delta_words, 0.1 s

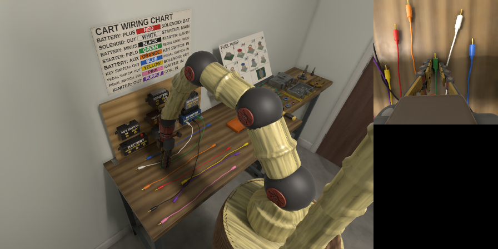R -115 930 754, -10 98 -18, -60 8 79, 20. Camera 1833, 1 65 76, 100 -1 0

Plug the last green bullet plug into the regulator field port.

R down 3 near 1 close 10
